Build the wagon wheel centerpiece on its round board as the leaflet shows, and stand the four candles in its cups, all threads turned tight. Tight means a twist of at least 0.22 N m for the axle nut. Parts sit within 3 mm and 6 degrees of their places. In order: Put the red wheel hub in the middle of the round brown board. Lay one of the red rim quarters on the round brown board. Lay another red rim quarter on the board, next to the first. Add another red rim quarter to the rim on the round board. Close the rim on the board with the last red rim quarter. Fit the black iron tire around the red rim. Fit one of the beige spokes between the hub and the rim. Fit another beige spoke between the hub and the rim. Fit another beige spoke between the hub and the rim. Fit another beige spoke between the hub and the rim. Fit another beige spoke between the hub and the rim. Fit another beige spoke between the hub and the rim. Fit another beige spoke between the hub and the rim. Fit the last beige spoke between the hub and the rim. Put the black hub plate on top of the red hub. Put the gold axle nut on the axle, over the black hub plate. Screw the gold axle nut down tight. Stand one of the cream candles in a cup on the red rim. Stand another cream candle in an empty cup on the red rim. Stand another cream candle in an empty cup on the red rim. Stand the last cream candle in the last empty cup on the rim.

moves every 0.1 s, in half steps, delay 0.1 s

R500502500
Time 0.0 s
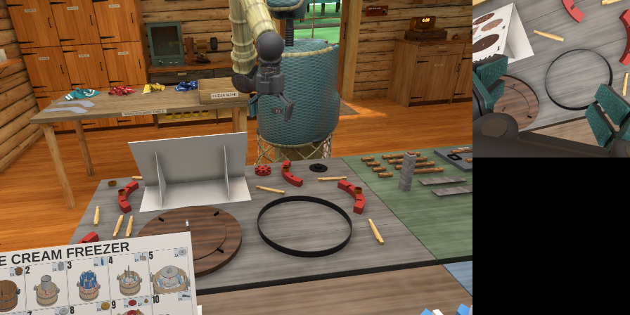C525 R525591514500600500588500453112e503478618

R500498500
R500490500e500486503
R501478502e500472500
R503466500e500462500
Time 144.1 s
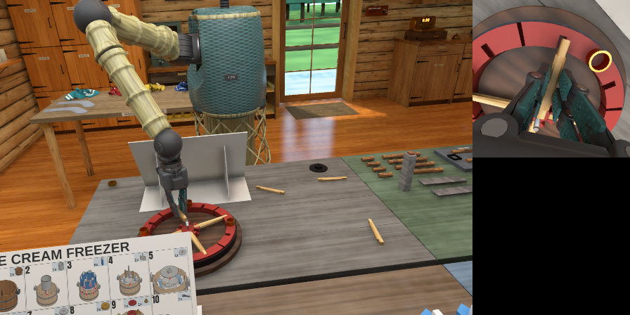C525 R445654475502600495588500548015e385508534

R500502503
hold
hold
hold
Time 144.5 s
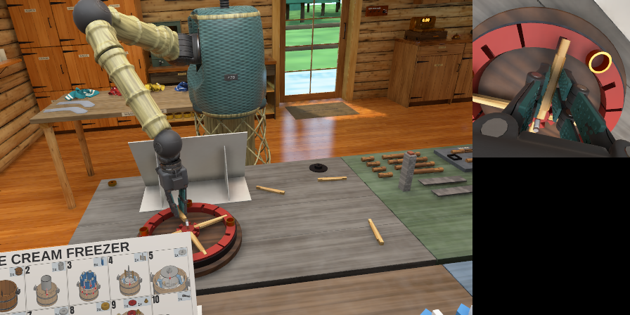C525 R445654475502600495588500548015e385508534

R500502500
R499504498499498498500
R499508498
R500510500
R500510500
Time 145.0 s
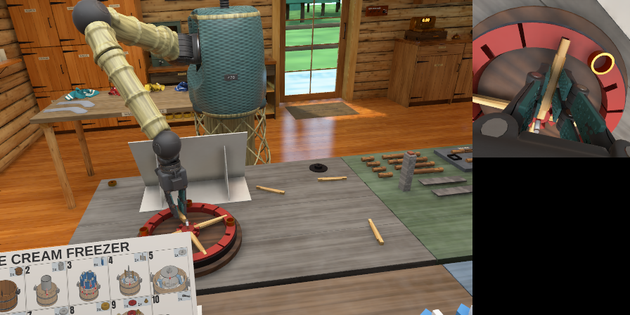C525 R445654475503600495587500549015e385509534

R501510502
R500508503
R500508503
R500508503
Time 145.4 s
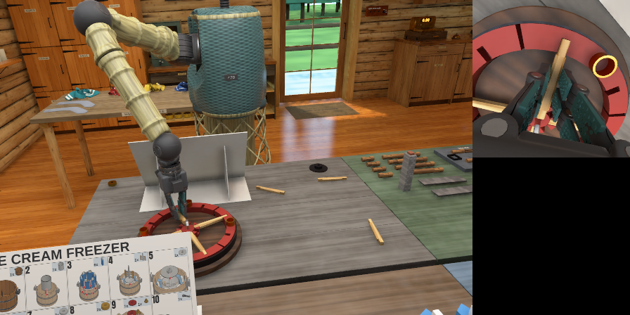C525 R444656475503600495587500549015e385510534

R500510503
R500510500501500502500
R502510499502500503500
R502510499504500502500
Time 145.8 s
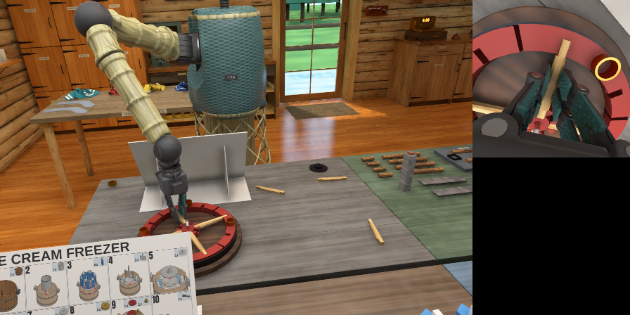C525 R444658476502600496587500549015e386511533

R502512499504500502500
R502510499504500502500
hold
hold
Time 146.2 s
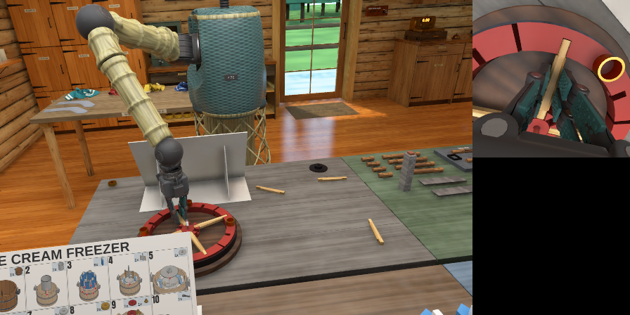C525 R445660475501600498587500549015e387513532

R500502500500500500515
R500500500
hold
R500494500
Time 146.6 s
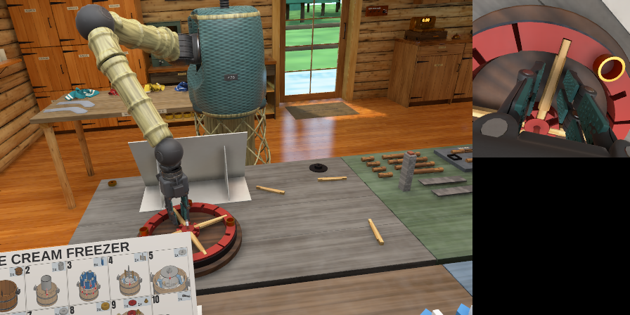C525 R445660475501600498587500549030e387513532

R500474500e488482511
R502450499e481470518
R511422492e484458522
R522404479e495452521
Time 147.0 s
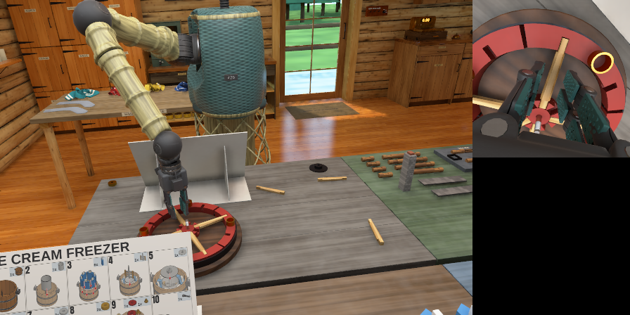C525 R445652475501600498587500549030e385510534

R538416457501500502500e519466506
R558442436e541496485
R569470421504500502500e559520469
R569494418e567534464
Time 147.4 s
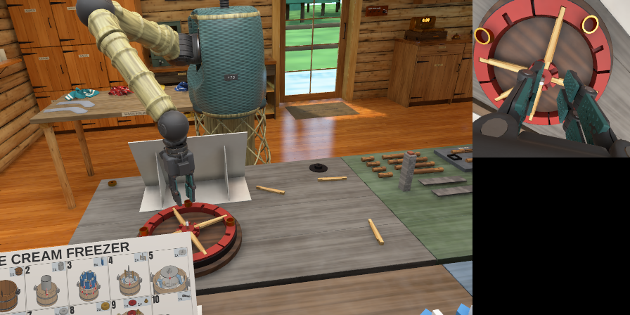C525 R454635464500600499587500549030e389503535

R556502437e556528472
R538500460e537518483
R518498480
R505500494
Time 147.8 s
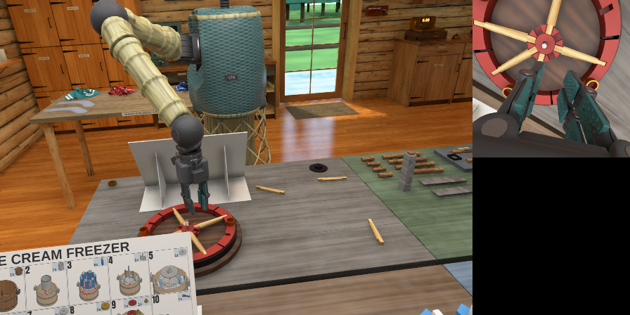C525 R465634452500600501587500549030e401510528

hold
hold
B500500501
B500500508
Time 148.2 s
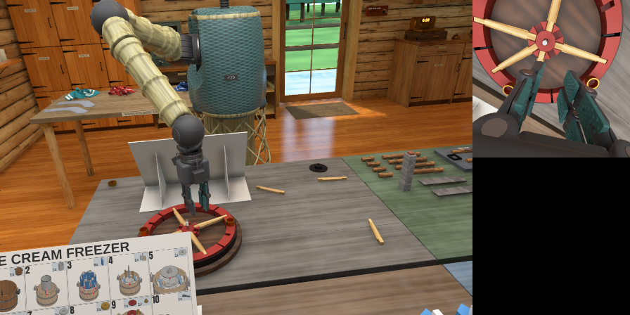C525 R465634452500600500587500549030e401510528

B500500522
R504502499 B500500537
R507502500 B500500550
R507502500 B500500561
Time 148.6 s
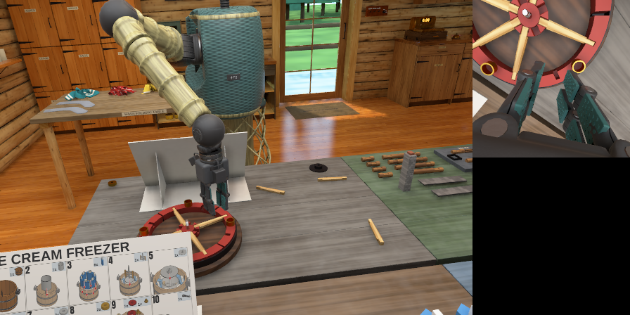C525 R483634450500600500583500556030e410510523

B500500568
R503502500 B500500569
B500500568
B500500564
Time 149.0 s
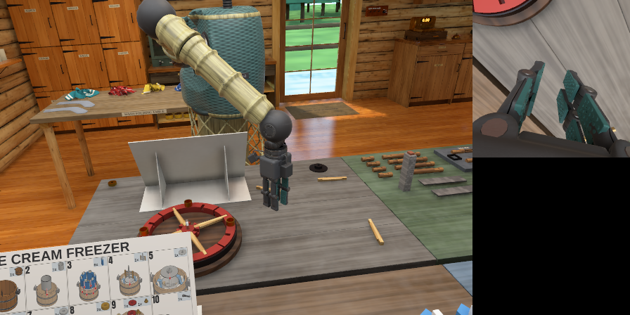C525 R529634455500600500570500572030e442510511

B500500555
R498500501 B500500543
R496500501 B500500528
B500500513
